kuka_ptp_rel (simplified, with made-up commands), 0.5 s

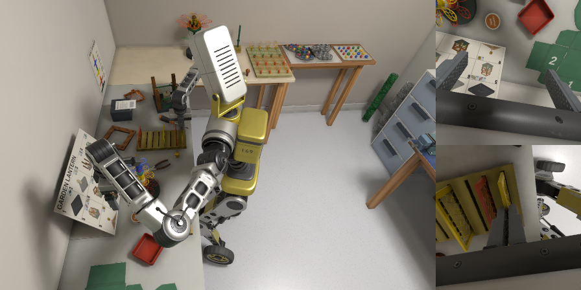R joints 82 54 -96 134 78 -85 -28, 301 -175 890, -1 -1 -100, -94 -33 1, 4. L joints 144 78 -113 107 -71 115 -130, 335 396 1139, 0 0 -100, -33 94 0, 110. Torso joints 407. Base. Camera -47 785 1925, 9 -65 -76, -98 -20 5

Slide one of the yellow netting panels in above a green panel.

R: PTP_REL {A1 10.88, A2 5.10, A3 7.24, A4 0.48, A5 15.77, A6 -6.67, A7 -5.83}
R: GRIP(0.0)
L: PTP_REL {A1 0.01, A2 -0.06, A3 0.02, A4 0.03, A5 0.05, A6 0.01, A7 0.09}
